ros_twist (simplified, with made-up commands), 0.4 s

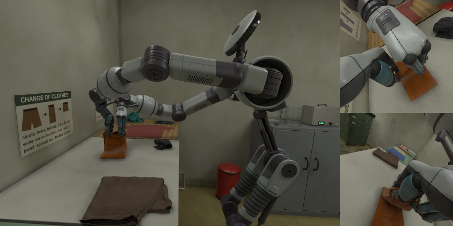R 772 -34 978, -3 21 -98, -10 97 22, 0, tips 23 41 153, 30 60 154, 10 59 154. L 859 -27 974, -2 22 -98, -9 97 22, 1, tips 23 -49 153, 30 -72 154, 6 -68 154. Base. Camera 429 1073 1291, 5 -99 -16, -100 -5 2

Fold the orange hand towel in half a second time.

right_twist: {linear: {x: -0.001, y: 0.001, z: 0.000}, angular: {x: 0.01, y: 0.00, z: 0.00}}
right_gripper: {position: 0.000}
right_thumb: {thumb_x: 0.000, thumb_y: 0.000, thumb_z: 0.000}
right_index: {index_x: 0.000, index_y: 0.000, index_z: 0.000}
right_middle: {middle_x: 0.000, middle_y: 0.000, middle_z: 0.000}
left_twist: {linear: {x: 0.000, y: 0.000, z: 0.000}, angular: {x: 0.00, y: 0.00, z: 0.00}}
left_gripper: {position: 0.000}
left_thumb: {thumb_x: 0.000, thumb_y: 0.000, thumb_z: 0.000}
left_index: {index_x: 0.000, index_y: 0.000, index_z: 0.000}
left_middle: {middle_x: 0.000, middle_y: 0.000, middle_z: 0.000}
cmd_vel: {linear: {x: 0.000, y: 0.000}, angular: {z: 0.000}}
